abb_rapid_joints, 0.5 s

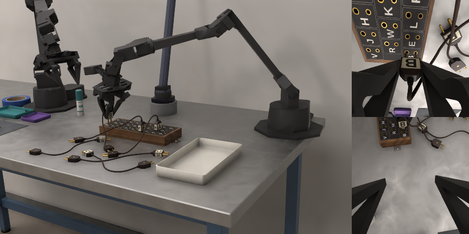R joints 43 -23 131 19 48 136, 254 -225 1003, 14 46 -88, 97 -23 4, 66. L joints 64 38 64 10 64 -36, 282 -62 917, -3 -29 -96, 99 -13 1, 24. Camera 1494 711 1316, -88 -39 -28, -40 92 -3
T_ROB_R: MoveAbsJ [42.6,-22.6,131.2,18.9,47.6,135.5], vmax, fine, tool0;
T_ROB_R: g_MoveTo 66.0;
T_ROB_L: MoveAbsJ [64.3,38.2,64.2,9.7,63.5,-36.5], vmax, fine, tool0;
T_ROB_L: g_MoveTo 23.9;

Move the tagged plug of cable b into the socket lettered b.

T_ROB_L: MoveAbsJ [64.3,38.8,64.2,9.7,63.5,-36.5], vmax, fine, tool0;
T_ROB_L: g_MoveTo 18.9;
